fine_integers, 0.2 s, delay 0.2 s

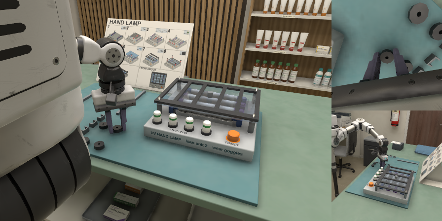R 622 155 26, 0 0 -100, -70 71 0, 27. Base. Camera 145 -184 394, 82 32 -48, 36 -93 1
62152,15499,2635,-11870,29085,12,2722,0,0,0

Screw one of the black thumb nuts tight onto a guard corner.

62257,15462,5793,-11997,29032,9,2121,-2,9,1
